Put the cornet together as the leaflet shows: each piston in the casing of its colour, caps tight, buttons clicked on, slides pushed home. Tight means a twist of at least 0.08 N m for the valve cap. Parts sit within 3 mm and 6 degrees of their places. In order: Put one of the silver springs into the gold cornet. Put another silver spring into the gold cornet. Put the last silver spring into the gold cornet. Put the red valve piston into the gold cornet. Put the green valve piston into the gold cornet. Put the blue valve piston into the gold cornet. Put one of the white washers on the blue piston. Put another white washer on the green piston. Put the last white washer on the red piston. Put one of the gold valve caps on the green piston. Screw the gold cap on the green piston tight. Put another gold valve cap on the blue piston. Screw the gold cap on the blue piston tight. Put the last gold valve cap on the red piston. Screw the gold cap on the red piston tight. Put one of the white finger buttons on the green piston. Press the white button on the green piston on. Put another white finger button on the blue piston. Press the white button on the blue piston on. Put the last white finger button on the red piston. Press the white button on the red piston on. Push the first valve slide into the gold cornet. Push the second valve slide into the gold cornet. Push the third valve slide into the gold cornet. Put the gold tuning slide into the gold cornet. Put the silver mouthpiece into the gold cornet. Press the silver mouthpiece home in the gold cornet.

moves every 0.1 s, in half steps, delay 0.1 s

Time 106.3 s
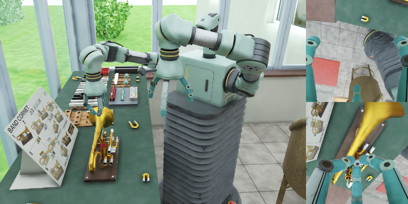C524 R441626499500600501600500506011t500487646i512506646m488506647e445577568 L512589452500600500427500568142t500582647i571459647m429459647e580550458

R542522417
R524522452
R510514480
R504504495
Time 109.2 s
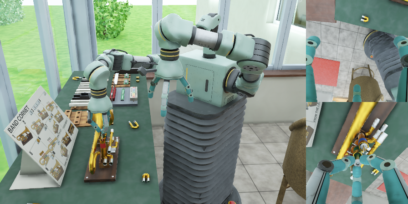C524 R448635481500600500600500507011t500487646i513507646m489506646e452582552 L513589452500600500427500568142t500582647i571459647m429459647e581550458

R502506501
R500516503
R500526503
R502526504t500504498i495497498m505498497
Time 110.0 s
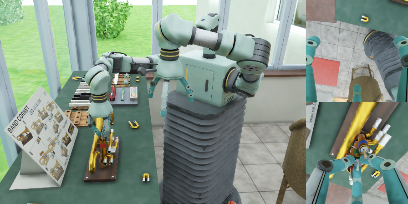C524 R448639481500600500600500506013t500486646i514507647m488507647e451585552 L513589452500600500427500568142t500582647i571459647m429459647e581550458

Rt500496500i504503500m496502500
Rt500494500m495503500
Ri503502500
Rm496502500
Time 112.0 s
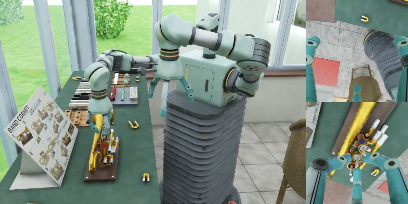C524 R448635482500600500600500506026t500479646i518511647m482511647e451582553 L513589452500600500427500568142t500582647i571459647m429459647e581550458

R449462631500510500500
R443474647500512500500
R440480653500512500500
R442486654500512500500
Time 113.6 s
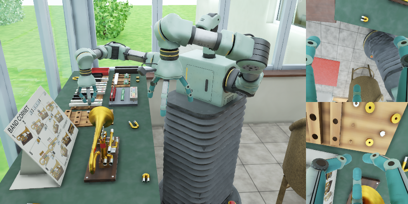C524 R412646573500600499598500481026t500479646i518511647m482511647e442593637 L512589452500600500427500568142t500582647i571459647m429459647e580550458

R459576613500512500500
R468562594500510500500
R475546571
R486526543502504501500
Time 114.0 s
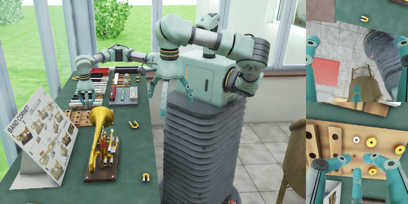C524 R405660592500600499597499474026t500479646i518511647m482511647e447600649 L512589452500600500427500568142t500582647i571459647m429459647e580550458

hold
hold
hold
hold
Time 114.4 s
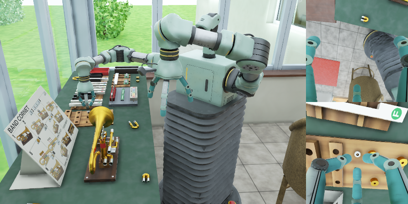C524 R402663597500600500596500472026t500479646i518511647m482511647e449601651 L512589452500600500427500568142t500582647i571459647m429459647e580550458

hold
hold
R503496497
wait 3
R503496500
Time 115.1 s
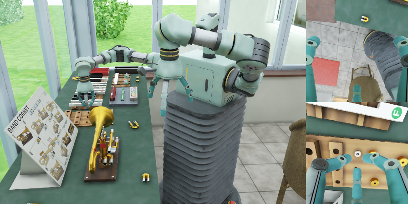C524 R402663597500600500596500472026t500479646i518511647m482511647e449601651 L512589452500600500427500568142t500582647i571459647m429459647e580550458

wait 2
R504508501
R504522501
R506534502
R504538501t500504501i496497500m504497500
R504538501i495497500
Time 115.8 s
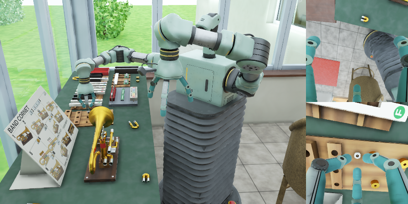C524 R403667597500600500596500472026t500479646i518511647m482511647e448602651 L512589452500600500427500568142t500582647i571459647m429459647e580550458

R504534501t500505500i495497500m505497500
R504522501t500506500i494497500m505497500
Rt500506500i494497500m505497500
R503500500t500506500i494497500m505497500
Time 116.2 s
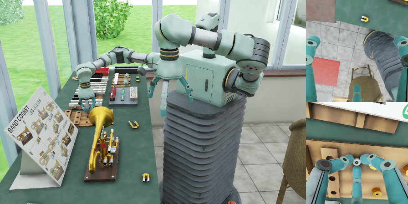C524 R403673597500600500596500472015t500485647i513507647m487508647e448603651 L512589452500600500427500568142t500582647i571459647m429459647e580550458

Rt500503498i496497497m504498497
Rt500506496i492495494m508495495
hold
Ri493495496
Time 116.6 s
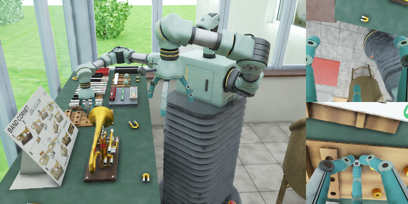C524 R403673597500600500596500472011t500486647i511507647m488507647e448603651 L512589452500600500427500568142t500582647i571459647m429459647e580550458

Ri494495497m507496496
hold
hold
R503480497
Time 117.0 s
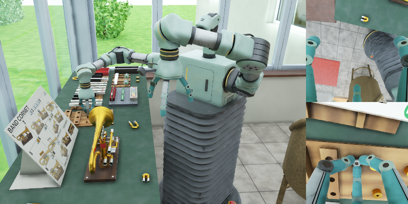C524 R403673597500600500596500472010t500487647i511507647m489507646e448603651 L512589452500600500427500568142t500582647i571459647m429459647e580550458

R506460490
R516438461500502500500
R528424432500504500500i493495496m505495497
R539414404500504500500
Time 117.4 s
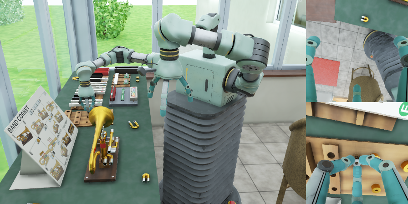C524 R404669596500600500596500472010t500486647i511506647m489507646e448602650 L512589452500600500427500568142t500582647i571459647m429459647e580550458

R544408390500504500500e467466434
R548406382500506500500e465456421
R549406381
R549406381500506500500
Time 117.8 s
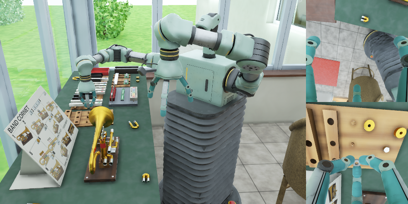C524 R410655578500600500595500470010t500486647i511506647m489507646e443597641 L512589452500600500427500568142t500582647i571459647m429459647e580550458

R551406382
R550408379500506500500
R550414376500506500500
R553424371500506500500
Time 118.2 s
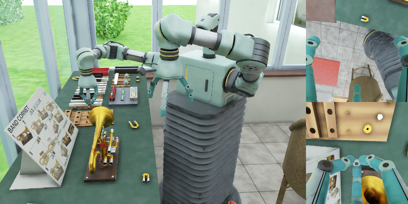C524 R417640559500600500594500467010t500486647i511506647m489507646e439589625 L512589452500600500427500568142t500582647i571459647m429459647e580550458

R555432368498506499500
R557444363
R558456359498506499500
R558472356500506500500
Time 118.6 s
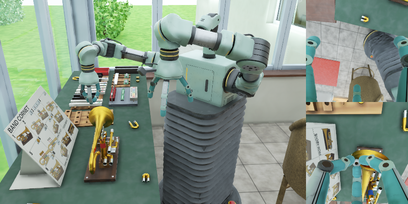C524 R426628537500600500593500463010t500486647i511506647m489507646e437581605 L512589452500600500427500568142t500582647i571459647m429459647e580550458

R559482355
R559494355499506502500
R560502356
R559508355499506502500i494494497
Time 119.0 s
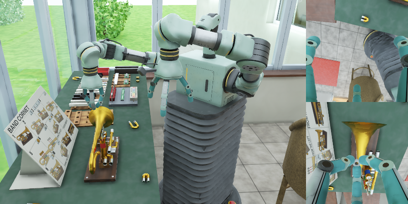C524 R435625512500600501592500461010t500486647i511506647m489507646e440578582 L512589452500600500427500568142t500582647i571459647m429459647e580550458

R559510357
R557512363500506500500
R552512375
R541516405497504500500
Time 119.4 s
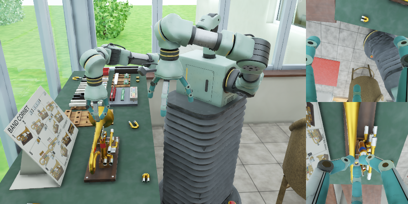C524 R444627488500600501591500458011t500486647i512506647m489507646e450578558 L512589452500600500427500568142t500582647i571459647m429459647e580550458

R529520437
R514516469
hold
hold
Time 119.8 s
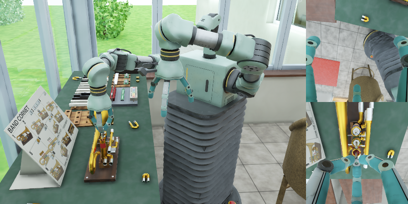C524 R449630475500600500590500456011t500486647i512506647m489507646e458580545 L513589451500600500427500568142t500582647i571459647m429459647e581550458

hold
Ri493495496m504495498
hold
hold
